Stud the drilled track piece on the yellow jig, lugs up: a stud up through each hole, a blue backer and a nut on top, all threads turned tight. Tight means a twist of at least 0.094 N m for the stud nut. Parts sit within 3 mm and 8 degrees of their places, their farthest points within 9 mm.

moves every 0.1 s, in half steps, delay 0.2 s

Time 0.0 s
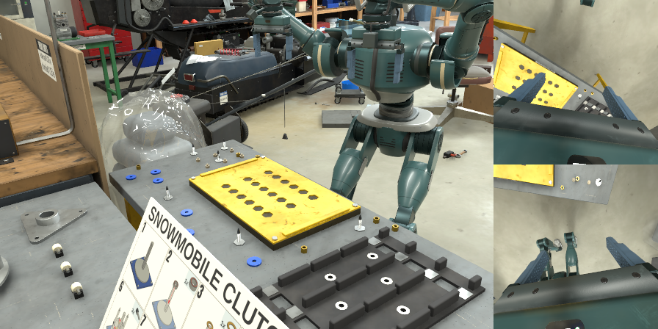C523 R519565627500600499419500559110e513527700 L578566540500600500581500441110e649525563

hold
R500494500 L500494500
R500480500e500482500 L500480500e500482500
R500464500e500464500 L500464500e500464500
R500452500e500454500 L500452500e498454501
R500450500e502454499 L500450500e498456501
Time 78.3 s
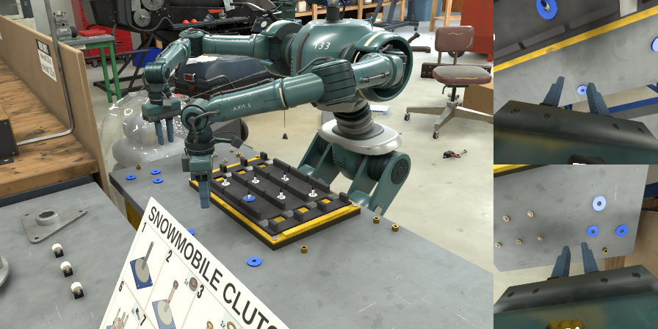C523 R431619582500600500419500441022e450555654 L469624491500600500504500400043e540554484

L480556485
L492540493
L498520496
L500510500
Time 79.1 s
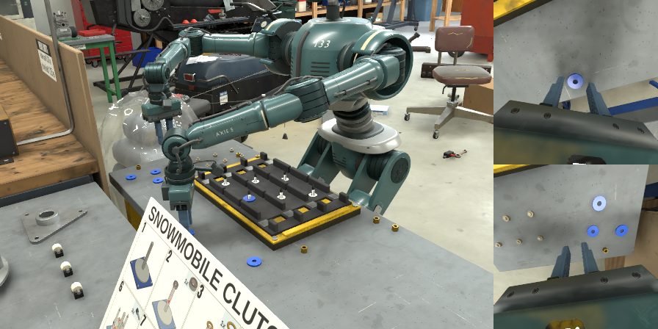C523 R431619582501600500419500441022e450555654 L457637483500600500504500400043e529565494

hold
L500500500498500501500
L500502500
L500504500
L501508502
L501512502
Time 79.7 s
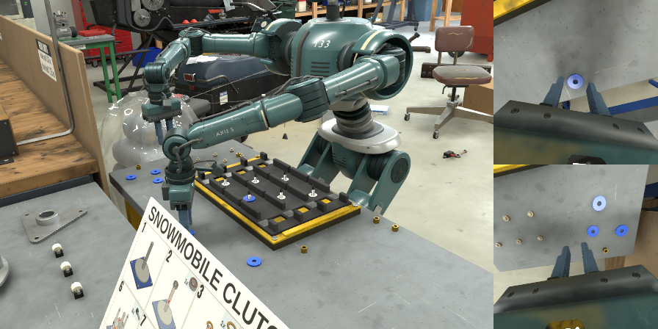C523 R431619582501600500419500441022e450554654 L457638483500600499504499400043e530565493

L500512500
L500510500
hold
L500502500
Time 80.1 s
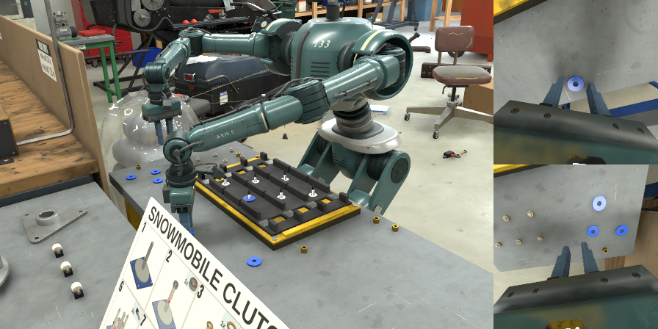C523 R431619582501600500419500441022e450555654 L457640483500600499504499400043e529566494

hold
L498500501500500500460
L498500501500500500460
L500500500500500500461
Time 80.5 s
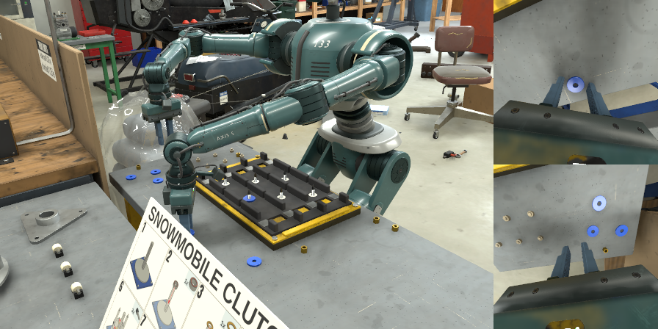C523 R431619582501600500419500441022e450555654 L457640483500600499504499400043e529567494

hold
hold
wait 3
L504490503
L512478505502500499500
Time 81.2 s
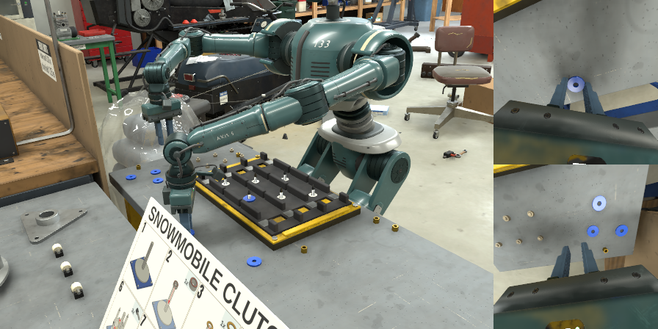C523 R431619582501600500419500441022e450555654 L457640483500600499504499400030e529567494

L532454516
Re501500502 L555436526e560436444
L576430537e574428442
L590440543e579438448
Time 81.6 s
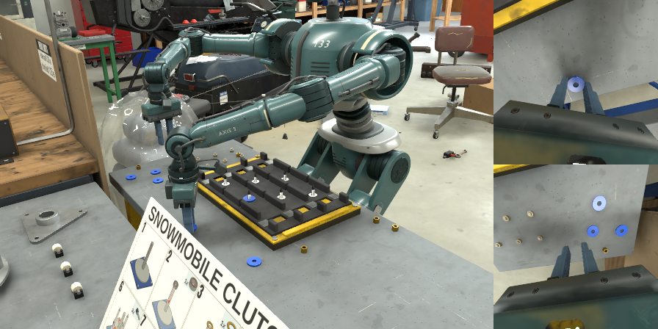C523 R431619582501600500419500441022e450555654 L460636485500600500504500400030e533563490

L595464545
L595484545
L594498547
L594500547e563488474
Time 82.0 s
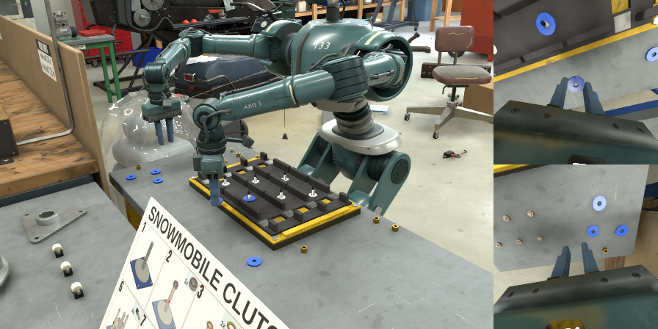C523 R431619582501600500419500441022e450555654 L477624493499600499504499400030e549550478

L593500546e561484479
L593502546
L590502543502500499500
L581500538
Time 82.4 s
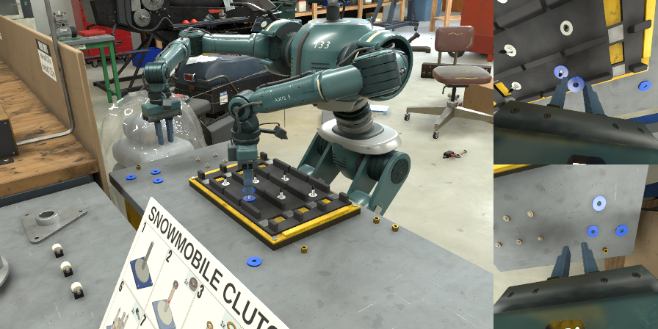C523 R431619582501600500419500441022e450555654 L497623503499600499504499400030e563547473

L559500529
L536502518
L515504508
L505508502
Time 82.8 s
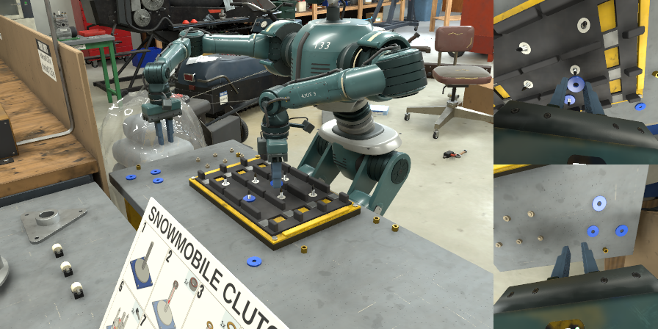C523 R431619582501600500419500441022e450555654 L513623510499600500504500400030e573547470

hold
L500504500
L500502500
L500502500
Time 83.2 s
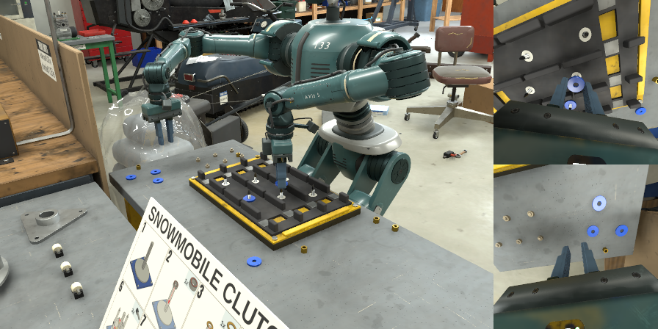C523 R431619582501600500419500441022e450555654 L515625511499600500504500400030e574548470

hold
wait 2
L499502498497500499500
L499508498
L499514498500500500500e496500500
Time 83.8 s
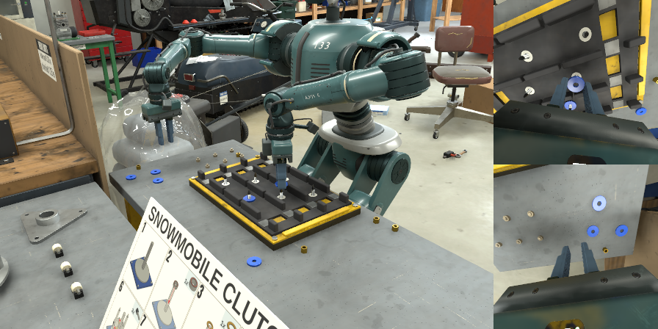C523 R431619582501600500419500441022e450555654 L515625511499600500504500400030e574548470

L499522498e496504500
L497528499e493508499
L500530500
L501526502
